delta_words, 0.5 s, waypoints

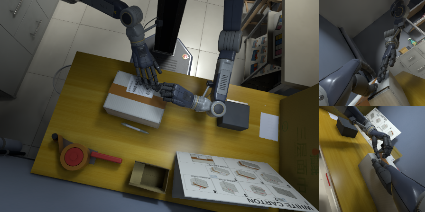R 1 799 416, 3 100 -7, 36 -8 -93, 30, tips 55 104 74, 27 143 97, 8 154 102, -18 146 97, -40 123 85. L 60 755 299, -81 54 25, 52 84 -15, 16, tips 15 -31 125, 23 -63 126, 6 -62 125, -10 -40 66, -21 -39 59. Base. Camera 1645, 7 95 29, 100 -7 0

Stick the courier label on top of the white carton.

R left 39 up 62 away 41 tipaway 1 cw 1 close 1i500499500m496499501r500502499 L right 48 up 63 near 16 cw 1 tipright 1 open 56t502532498i500483500m500483500r500500499l500500500
